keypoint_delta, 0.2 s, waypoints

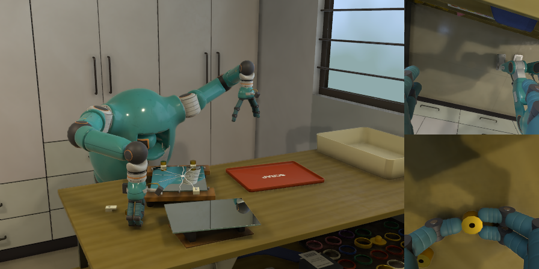R -204 638 1308, -1 100 -1, -10 -1 -99, 17, tips 0 -19 129, 12 15 131, -12 15 130. L 210 469 2117, 0 100 1, -79 0 -61, 126, tips 0 75 145, 12 -74 147, -12 -74 147. Base. Camera 640, 0 26 97, 100 0 0

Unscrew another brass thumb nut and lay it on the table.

R500501500500500507499500494t500496500i500505500m500505500 L500500500
